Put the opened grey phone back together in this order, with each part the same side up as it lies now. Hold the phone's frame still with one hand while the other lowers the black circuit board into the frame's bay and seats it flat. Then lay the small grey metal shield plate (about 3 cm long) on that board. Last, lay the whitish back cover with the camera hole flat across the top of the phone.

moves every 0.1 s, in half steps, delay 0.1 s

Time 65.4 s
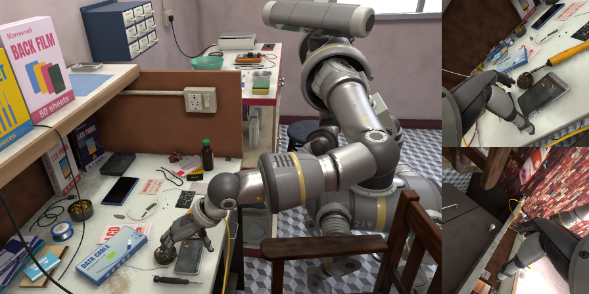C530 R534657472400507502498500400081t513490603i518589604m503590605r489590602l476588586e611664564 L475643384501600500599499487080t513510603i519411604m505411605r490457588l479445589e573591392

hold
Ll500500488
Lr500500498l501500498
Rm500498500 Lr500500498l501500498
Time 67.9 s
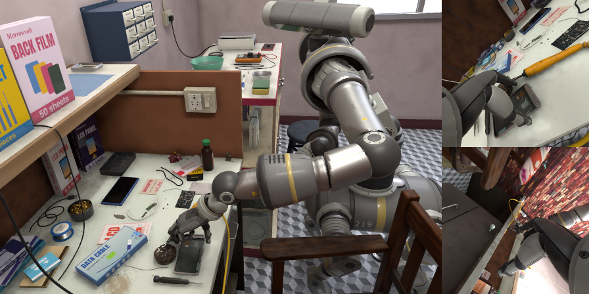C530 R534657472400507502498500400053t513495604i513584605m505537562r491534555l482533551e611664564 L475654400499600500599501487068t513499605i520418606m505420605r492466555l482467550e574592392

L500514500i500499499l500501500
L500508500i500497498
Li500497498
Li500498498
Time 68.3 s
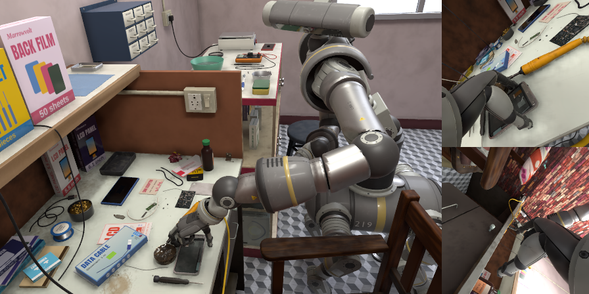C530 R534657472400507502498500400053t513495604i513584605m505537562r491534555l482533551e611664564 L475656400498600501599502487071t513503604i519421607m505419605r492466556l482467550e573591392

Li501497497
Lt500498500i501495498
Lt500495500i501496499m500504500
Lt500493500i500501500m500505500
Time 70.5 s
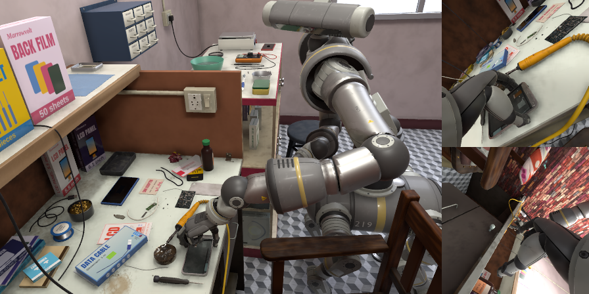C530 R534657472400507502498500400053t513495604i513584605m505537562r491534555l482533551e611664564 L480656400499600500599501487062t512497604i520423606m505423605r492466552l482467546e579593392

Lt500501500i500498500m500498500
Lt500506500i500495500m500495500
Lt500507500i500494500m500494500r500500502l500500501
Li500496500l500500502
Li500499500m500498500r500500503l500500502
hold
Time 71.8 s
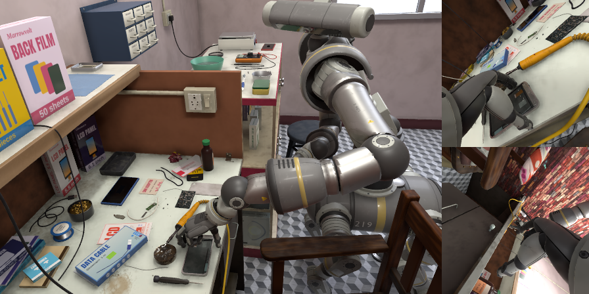C530 R534657472400507502498500400053t513495604i513584605m505537562r491534555l482533551e611664564 L479655398499600500599501487074t512505604i520418606m505417605r492466555l482467550e579594392

L498500476
L496500476
L495502480
L497506486e494492498
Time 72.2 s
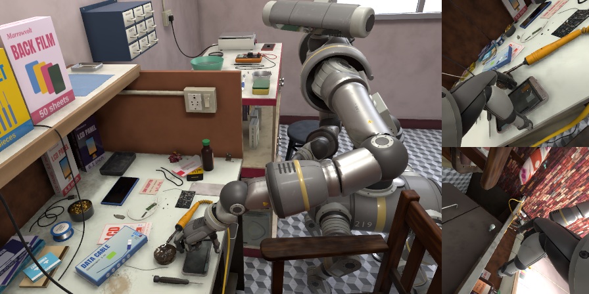C530 R534657472400507502498500400053t513495604i513584605m505537562r491534555l482533551e611664564 L479655393499600501599501488074t512505604i520418606m505417605r492466555l482467550e578594392

L499506492
hold
hold
hold
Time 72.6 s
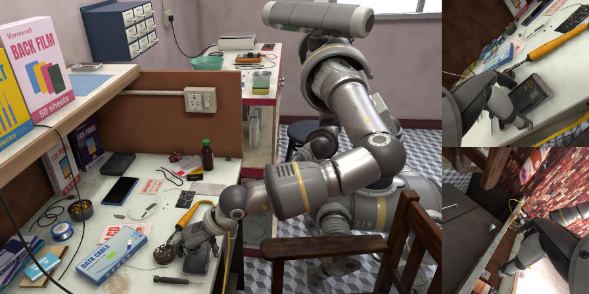C530 R534657472400507502498500400053t513495604i513584605m505537562r491534555l482533551e611664564 L478656392498600500599502487074t512504604i520418606m505417605r492466555l482467550e577593392

hold
L500504500t501497500i500501500m500502500
L500506500t501494500i500505500m500506500
Li500508500m500509500
Lt500493500i500504499m500505500
Lt500493500i500503499m500505500
Lt500496501i500499500m500501500
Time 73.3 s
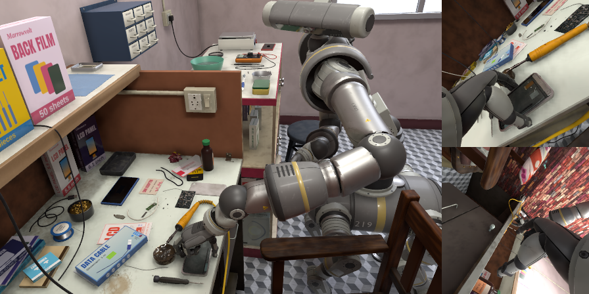C530 R534657472400507502498500400053t513495604i513584605m505537562r491534555l482533551e611664564 L478656392499600500599502487062t513499604i520425605m505423605r492466555l482467550e577593392

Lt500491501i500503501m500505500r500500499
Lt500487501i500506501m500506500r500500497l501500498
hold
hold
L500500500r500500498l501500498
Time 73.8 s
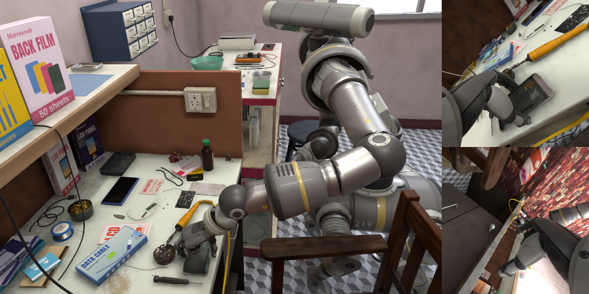C530 R534657472400507502498500400053t513495604i513584605m505537562r491534555l482533551e611664564 L478656392499600500599501488059t512498605i520426606m505426605r492466553l482467548e577593392

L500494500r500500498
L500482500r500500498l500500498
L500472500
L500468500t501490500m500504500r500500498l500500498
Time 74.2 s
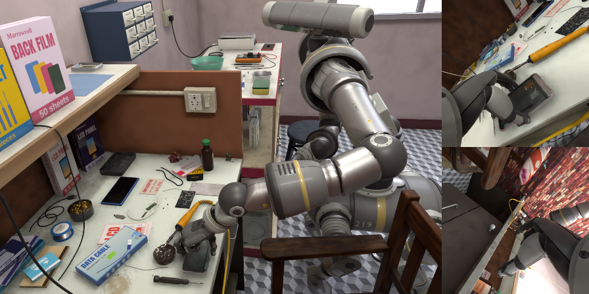C530 R534657472400507502498500400053t513495604i513584605m505537562r491534555l482533551e611664564 L479653392499600501599501488058t512496605i520426606m505425605r492467551l482467546e578593392

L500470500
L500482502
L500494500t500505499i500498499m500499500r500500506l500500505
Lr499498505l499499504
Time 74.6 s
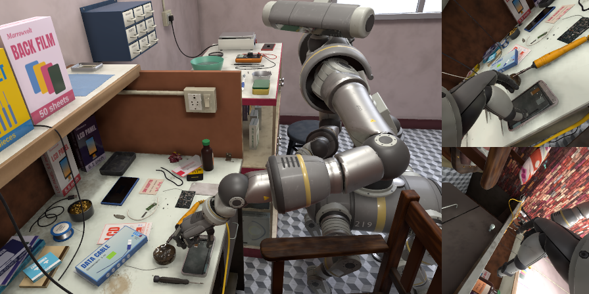C530 R534657472400507502498500400053t513495604i513584605m505537562r491534555l482533551e611664564 L479648392499600500599501487046t513488605i520430606m505429605r492467550l482467545e579593392

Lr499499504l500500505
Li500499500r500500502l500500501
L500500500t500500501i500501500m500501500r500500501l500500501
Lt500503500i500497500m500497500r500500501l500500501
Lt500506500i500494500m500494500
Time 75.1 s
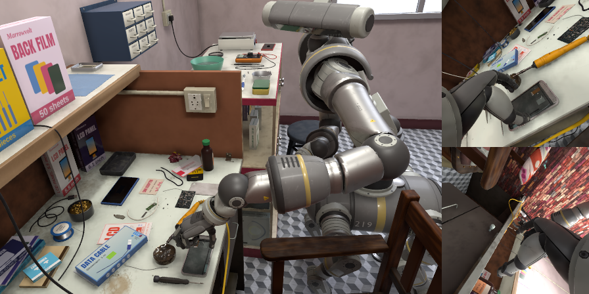C530 R534657472400507502498500400053t513495604i513584605m505537562r491534555l482533551e611664564 L479648392499600501599501487054t513494605i520428605m505428605r492466555l482467550e579593392

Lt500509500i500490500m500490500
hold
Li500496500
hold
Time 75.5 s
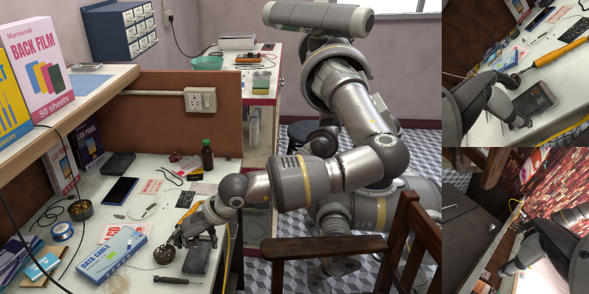C530 R534657472400507502498500400053t513495604i513584605m505537562r491534555l482533551e611664564 L479648392499600501599501487072t513503605i520418605m505418605r491466555l482467550e579593392

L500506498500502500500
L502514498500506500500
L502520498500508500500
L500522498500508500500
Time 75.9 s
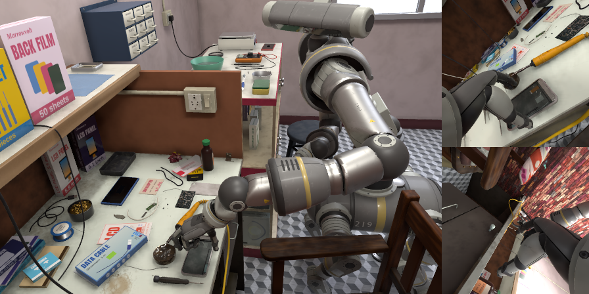C530 R534657472400507502498500400053t513495604i513584605m505537562r491534555l482533551e611664564 L479651391499600501599501484073t513504605i520418605m505418605r491466555l482467550e578593392

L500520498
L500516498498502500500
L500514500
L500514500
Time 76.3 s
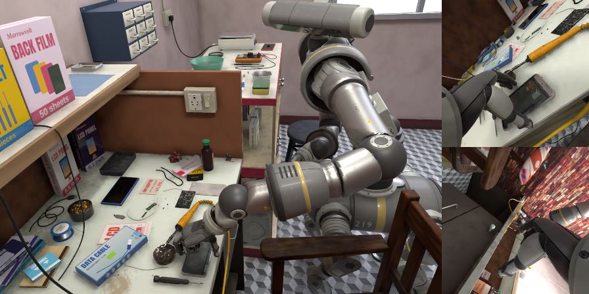C530 R534657472400507502498500400053t513495604i513584605m505537562r491534555l482533551e611664564 L479655391499600500598501482073t513504605i520418605m505418605r491466555l482467550e577594392

L500512500
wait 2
Lt500498500i500503500m500503500
Lt500495500i500506500m500506500
hold
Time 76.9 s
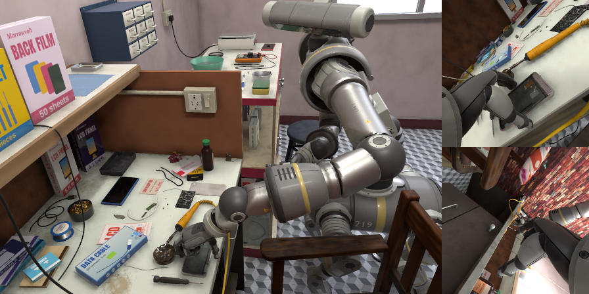C530 R534657472400507502498500400053t513495604i513584605m505537562r491534555l482533551e611664564 L479656391499600500598501482069t513502604i520421605m505420605r491466555l482467550e577594392

Lt500495500i500506500m500506500
Lt500495500i500505500m500505500
Lt500494500
Lt500498500i500501500m500501500
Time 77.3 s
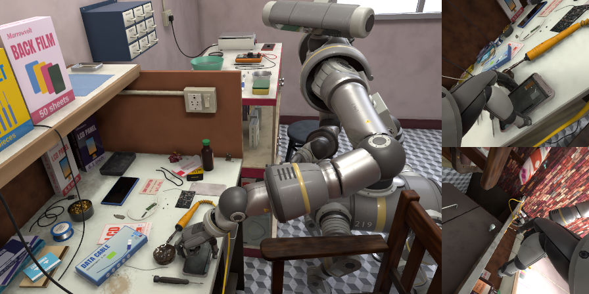C530 R534657472400507502498500400053t513495604i513584605m505537562r491534555l482533551e611664564 L479656391499600500598501482060t513499604i520426605m505426605r491466555l482467550e577594392

Lt500493500i500503500m500502500r500500499l501500499
Lt500489501i500506500m500504500r500500497l501500498
Lt500486500i499507500m500505500
Lm500505500l501500498
Lt501486500i499507500m500506500r500500498l501500498
Li500508500r500500498
Lr500500498l500500498
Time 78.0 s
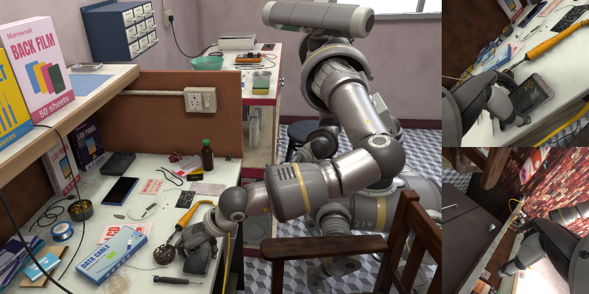C530 R534657472400507502498500400053t513495604i513584605m505537562r491534555l482533551e611664564 L479656391499600500598501482057t512497604i520427605m505427605r492466551l483467547e577593392

hold
Lt501486500r500500498l500500498
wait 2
L500498500i499507500r500499498l500499499
L500492500
L500480500
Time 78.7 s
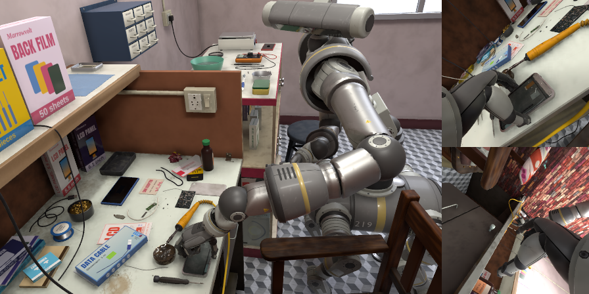C530 R534657472400507502498500400053t513495604i513584605m505537562r491534555l482533551e611664564 L479655391499600500598501482057t513497604i520427605m505427605r492466548l482466544e577594392

L500472500
L500468500m500506499r500499499l500499499
L500470500
L500482500
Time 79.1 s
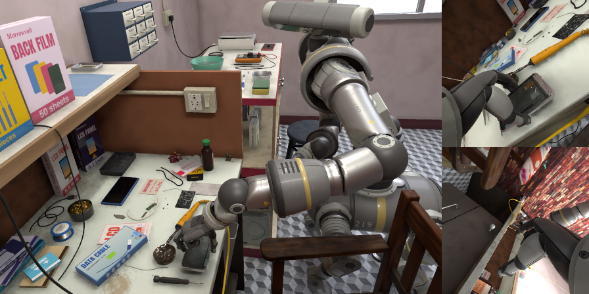C530 R534657472400507502498500400053t513495604i513584605m505537562r491534555l482533551e611664564 L479649391499600500598501482057t513497604i520427605m505427605r492465547l482465543e578594392

hold
hold
L505480514500502500500
L512462531500504500500
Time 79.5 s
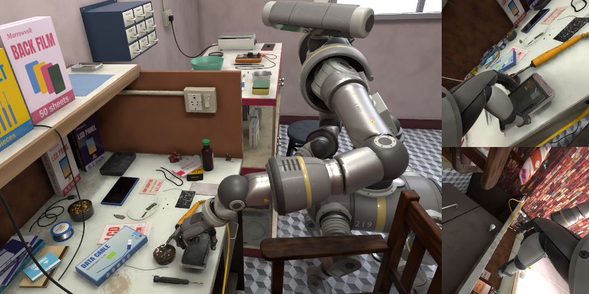C530 R534657472400507502498500400053t513495604i513584605m505537562r491534555l482533551e611664564 L479647392499600500598501481057t513497604i520427605m505427605r492465547l482465543e579594392

L517464549500514500500
L518474563502526500500e512500501
L518486569502532500500e508498499
L518496571500536500500e502498498
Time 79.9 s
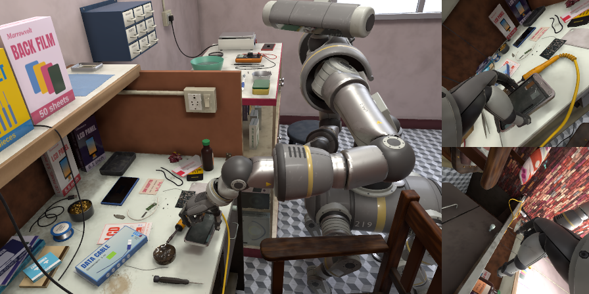C530 R534657472400507502498500400053t513495604i513584605m505537562r491534555l482533551e611664564 L483640405498600501594502465057t513497604i520427605m505427605r492465547l482465543e582594392

L518504571500536500500e496502498
L516502571500536500500e494500498
L518500571500538500500e490498497
L518500571502538500500e486498497
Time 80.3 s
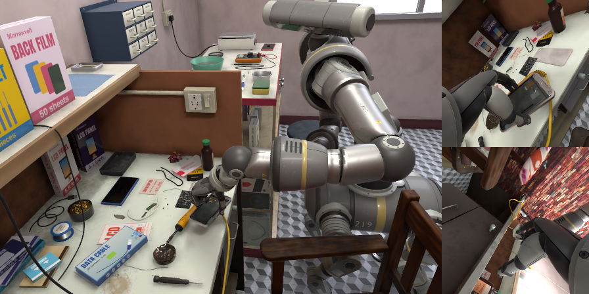C530 R534657472400507502498500400053t513495604i513584605m505537562r491534555l482533551e611664564 L487641421498600500580501440057t513497604i520427605m505427605r492465547l482465543e581594392

L516500569502536498500e482494499
L516500569500536498500
L518500569500536500500
L518502569500536500500
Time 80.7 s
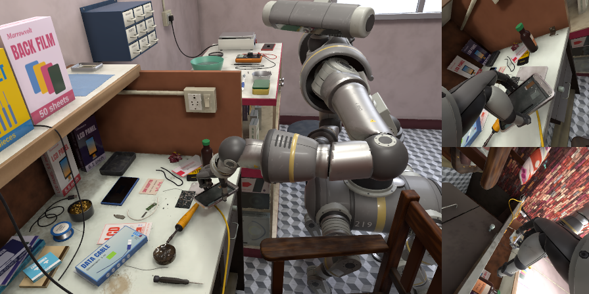C530 R534657472400507502498500400053t513495604i513584605m505537562r491534555l482533551e611664564 L491641436499600501561501421057t513497604i520427605m505427605r492465547l482465543e577593392

L516500571500536500500
L516500571502536500500
L518502569502536500500
L518500569500538500500
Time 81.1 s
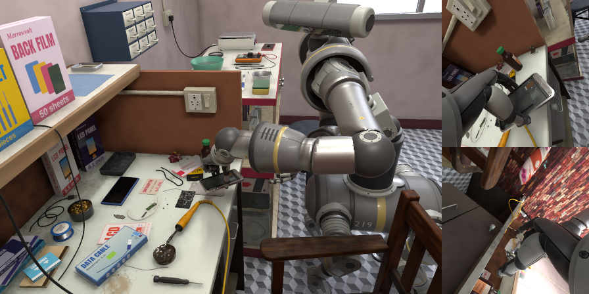C530 R534657472400507502498500400053t513495604i513584605m505537562r491534555l482533551e611664564 L494642452499600501537501407057t513497604i520427605m505427605r492465547l482465543e569590392

L518500569500538500500
L518502569500536500500
L518506567500534500500
L518512563502530500500
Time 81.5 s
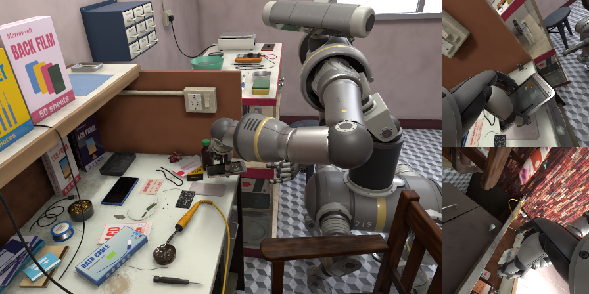C530 R534657472400507502498500400053t513495604i513584605m505537562r491534555l482533551e611664564 L498642467499600501510501400057t513497604i520427605m505427605r492465547l482465543e557584394

L517524551502522500500
L516534537500514500500
L516540525e477500509
L513538515500502500500
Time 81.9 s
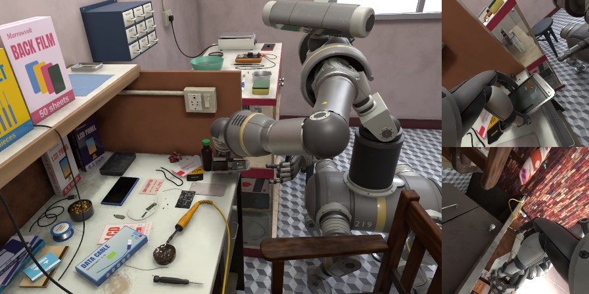C530 R534657472400507502498500400053t513495604i513584605m505537562r491534555l482533551e611664564 L502649476500600501498501400057t513497604i520427605m505427605r492465547l482465543e548581397

L508532506
L502522502
L502518500
L500514500
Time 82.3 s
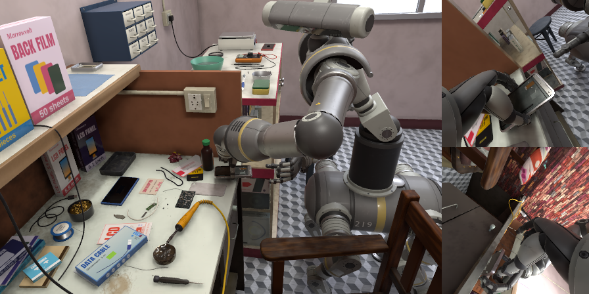C530 R534657472400507502498500400053t513495604i513584605m505537562r491534555l482533551e611664564 L503655477500600501498501400057t513497604i520427605m505427605r492465547l482465543e546582398

hold
hold
hold
L500500500t501493500i500504500m500503500
Lt499500500i500501500m500501500
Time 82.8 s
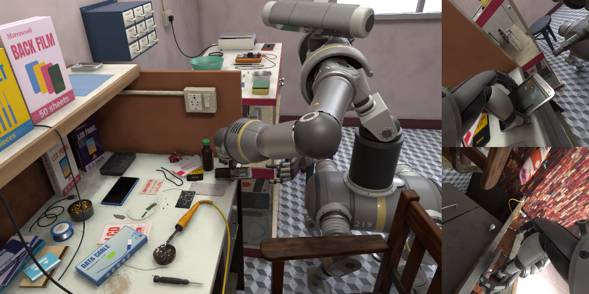C530 R534657472400507502498500400053t513495604i513584605m505537562r491534555l482533551e611664564 L503656477500600501498501400058t513497604i520427605m505427605r492465547l482465543e546582398

Lt500501500i500499500m500499500
hold
Lt501500500i500498500m500498500
Lt500501500
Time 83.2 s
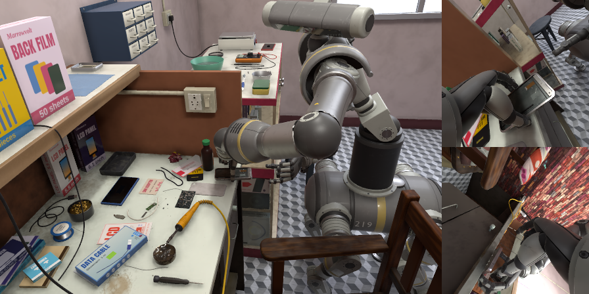C530 R534657472400507502498500400053t513495604i513584605m505537562r491534555l482533551e611664564 L503656477500600501498501400061t513500604i520426605m505426605r492465547l482465543e546582398

Lt500505500i500495500m500495500
Lt500507500i500491500m500491500r500502502l500501503
Lt500507500i500490500m500490500r500501505
Lt500503500r500501504l500502505
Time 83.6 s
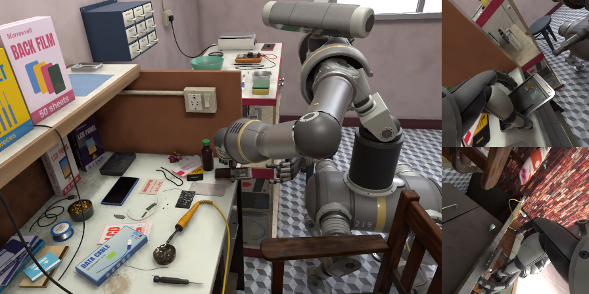C530 R534657472400507502498500400053t513495604i513584605m505537562r491534555l482533551e611664564 L503656477500600501498501400077t513506604i520417605m506417605r492466549l482466545e546582398

Lr500500503
Lr500500502l500500502
Ll501500501
Lr500500502l501500501
hold
Lr500500502l500500501
Ll500500501
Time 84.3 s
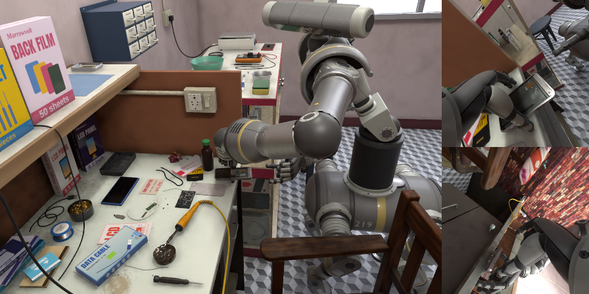C530 R534657472400507502498500400053t513495604i513584605m505537562r491534555l482533551e611664564 L503656477500600501498501400080t513507604i520414605m506414605r492466555l482467550e546582398

hold
L500492500
L500480500
L496468500
L492460499
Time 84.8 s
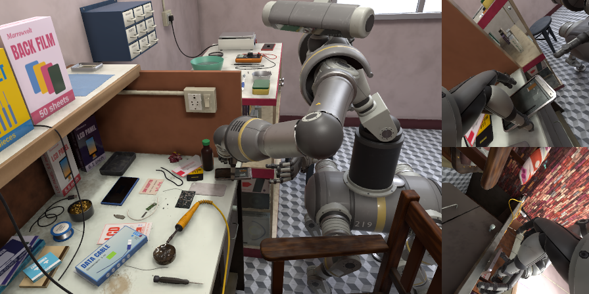C530 R534657472400507502498500400053t513495604i513584605m505537562r491534555l482533551e611664564 L502652477500600501498501400080t513507604i520414605m506414605r492466555l482467550e547582398

L488462501
L486466501
L488476501
hold
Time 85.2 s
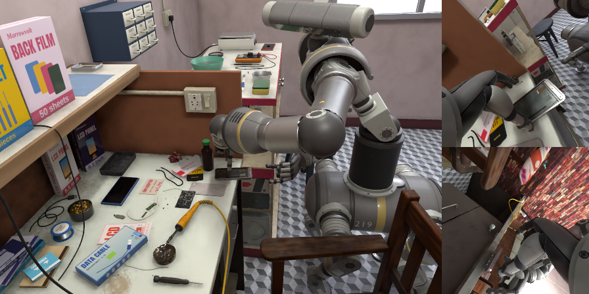C530 R534657472400507502498500400053t513495604i513584605m505537562r491534555l482533551e611664564 L500644477500600501498501400080t513507604i520414605m506414605r492466555l482467550e547580398

L500498500
hold
L500500500
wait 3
Li499500500m499505500
Lt500502500i497498500m499521495
Lt500503499i494497499m499541479
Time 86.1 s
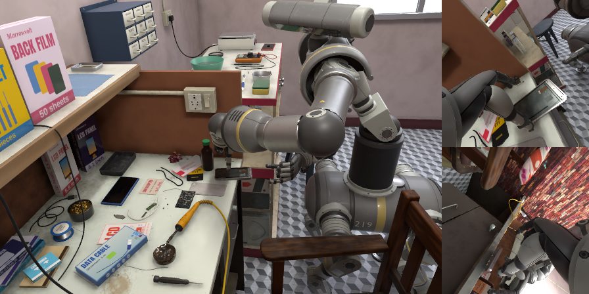C530 R534657472400507502498500400053t513495604i513584605m505537562r491534555l482533551e611664564 L500644477500600501498501400078t513507604i520414605m505417605r492466555l482467550e547580398

Lt500503499i494498499m500542462
Li496498499m500526467
hold
Lm501501492
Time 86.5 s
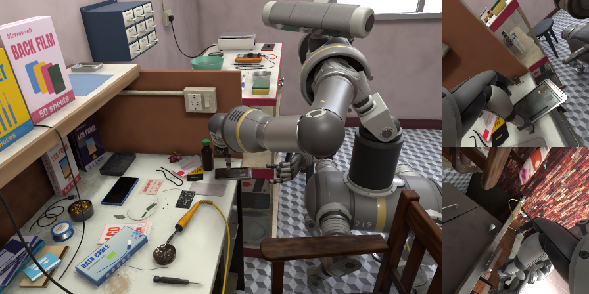C530 R534657472400507502498500400053t513495604i513584605m505537562r491534555l482533551e611664564 L500644477500600501498501400060t513510603i513411604m505462569r492466555l482467550e547580398

Lm501501495
L498500498t500494501i500502500
L493498490500492500500t500491500i499505502
L487496479500482500500t500489495i499508500
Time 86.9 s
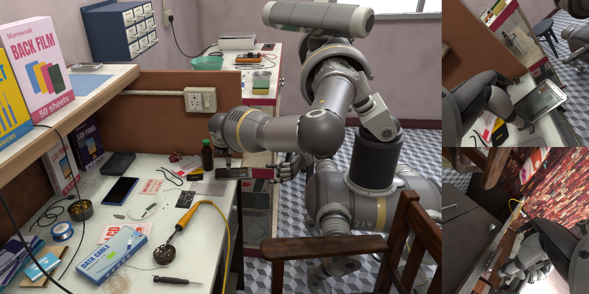C530 R534657472400507502498500400053t513495604i513584605m505537562r491534555l482533551e611664564 L499644476500600501498501400056t513507604i513412604m506463563r492466555l482467550e548581397

L482494469500474500500t500489490i500509496
L476494462500468500500t500489487i500510491
L473492458500464500500t500495493i500509488
R498500500 L471492458498462500500t500496495i500504494
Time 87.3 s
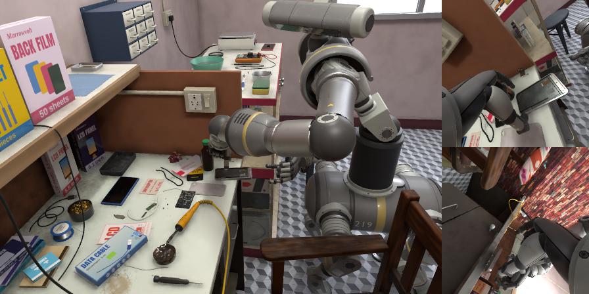C530 R534657472400507502498500400053t513495604i513584605m505537562r491534555l482533551e611664564 L495643469500600501519501402035t513492594i513425599m506464563r492466555l482467550e555584395

R492498503500500494500 L470494460498462500500i500504495
R484494505499502488500 L470496462500464500500t500497499i500502501
R480492507499502484500 L470498464500464500500t500495499i501505500m500500498r500500498l500500498
R480492507499500482500 L468500466498462498500t499500500i500501498m499500500r500500501l500500501
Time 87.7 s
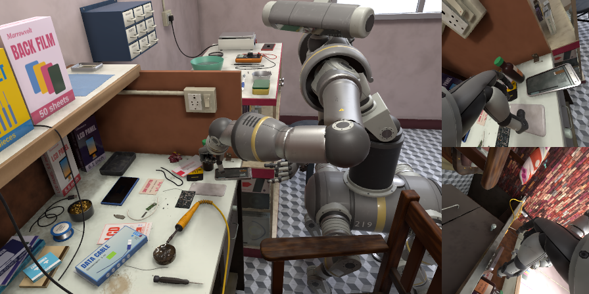C530 R531656473401513503497500400053t513495604i513584605m505537562r491534555l482533551e608665564 L489642460500600501546501411030t513490591i513430594m506464563r492466555l482467550e560586394

R478492507499500484500 L468502468498462498500t500501500r500500501l500500501
R478492507499500484500 L468504470500464500500m500500501l500500501
R476496506501500486500 L468506470500464500500
R474498506501500488500 L466508472498464500500
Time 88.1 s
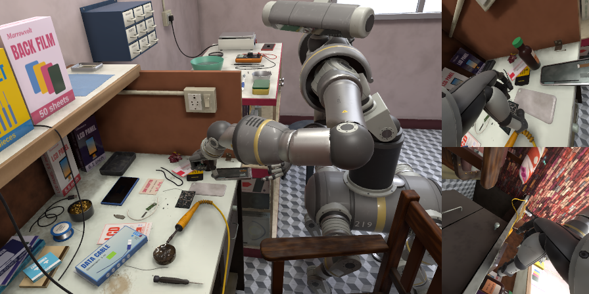C530 R527655475403525502497500400053t513495604i513584605m505537562r491534555l482533551e602665563 L482642453501600501569500428029t513489591i513431591m505464562r492466556l482467550e560586394

R476500504499500490500 L465510476498462500500
R478502503 L465512478498462500500
R480504501500502498500 L465512480498464500500
R484506501 L463514480500464498500
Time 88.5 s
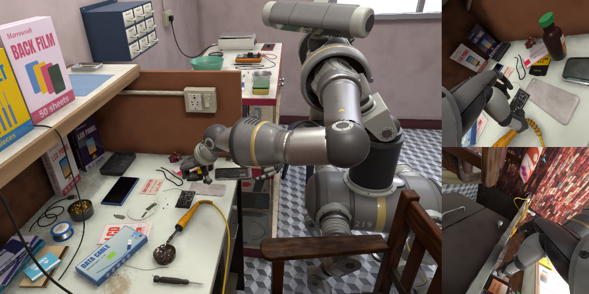C530 R521655475405531503497500400053t513495604i513584605m505537562r491534555l482533551e597665562 L474644448501600500587499450029t513490591i513431591m505464563r492466556l482467550e557585394

R486506501 L465516482500464498500
R484506501 L469514484498466500500
R484504499 L475510488498474500500
R486504499 L481508491500480500500
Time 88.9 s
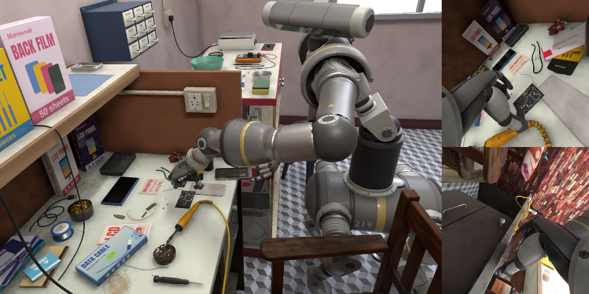C530 R518657476405531503496500400053t513495604i513584605m505537562r491534555l482533551e595665562 L467647444502600500597498474029t513490591i513431591m505464563r492466556l482467550e551582396

hold
L498502498
R500500500 L500500500
hold
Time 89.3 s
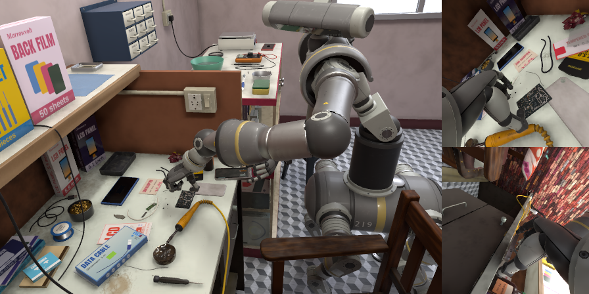C530 R517657475405531503497500400053t513495604i513584605m505537562r491534555l482533551e594665562 L465648443502600500598498480029t513490591i513431591m505464563r492466556l482467550e550581397

hold
hold
Rt500504500i500495500 L503512508
Rt500508500i500491500 L505526516
Rt500510500i500493500 L505532518500500502500e490506505
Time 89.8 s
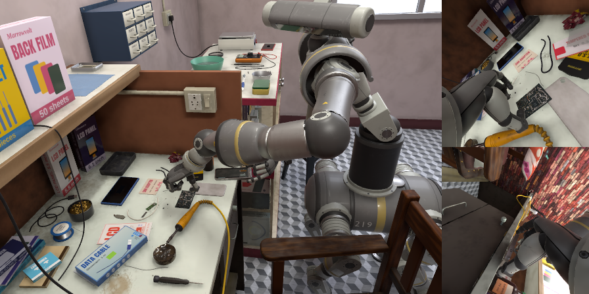C530 R517657476405531503497500400049t513497604i513581605m505537562r491534555l482533551e594665562 L465650445502600500598498480029t513490591i513431591m505464563r492466556l482467550e548581397

Rt499505500i499494500 L505530516
R500500500t499505500i499495500 L505526510
Rt500503500l500500499 L502520506
Rt501509500i501492500m500500497r500500498l501500498 L500518502
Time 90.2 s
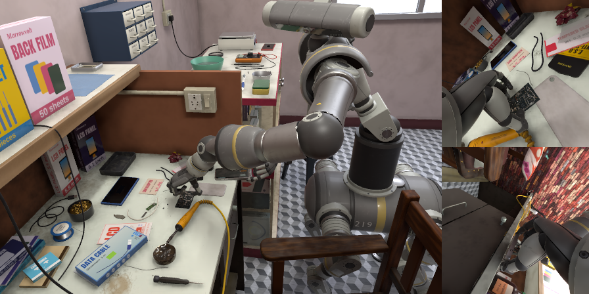C530 R516657476405531503497500400040t512503604i512575605m505537562r491534555l482533551e594665562 L466656448501600500598499480029t513490591i513431591m505464563r492466556l482467550e546582398

L500514500
Rt500509500i501491500r500500498l501500498 L500512500
Rm500500497r500500498l500500498 L500512500
Rr500500498 L500508500
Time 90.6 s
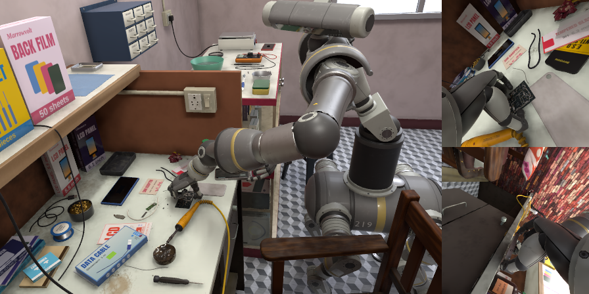C530 R516657476405531503497500400039t513504604i513574605m505537559r492534553l482533548e594665562 L466659448501600500598499480029t513490591i513431591m505464563r492466556l482467550e545582399

Rm500500497r500500498l500500498 Lt499500500
Li500500501
Rm500500498r500500498l501501498
Lt500497500i500501501
L500508498500500500500t501494500i500505501
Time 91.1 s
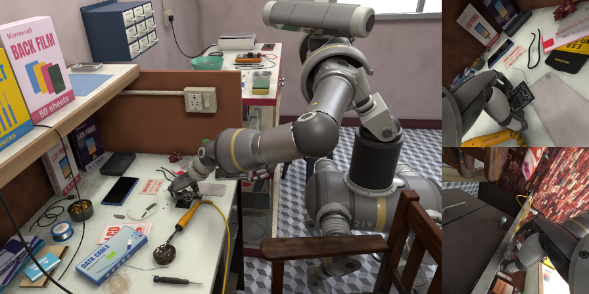C530 R517657476405531503497500400039t513504604i513574605m505537555r492534550l482534545e594665562 L466659448501600500598499480029t512490591i513432591m505464563r492466556l482467550e545582399

Rm500501499r500501498l500501499
hold
Lt500499500i500502500
Lt500497499i500504499m500500498r500500498l500500499
Ll500500498
Lt500496499m500500497r500500498
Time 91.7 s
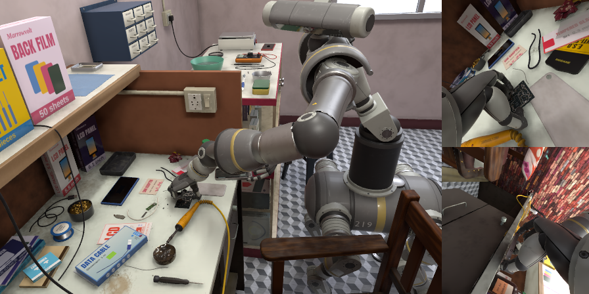C530 R517657476405531503497500400040t513504604i513574605m505538554r492535549l482535544e594665562 L466659448500600500598500480025t513486590i513434590m505463561r492466554l482467549e545582399

Lr500500498l501499498
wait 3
L502504500
L502500500
L502496498
L502490498t501497500i501505500m500500499
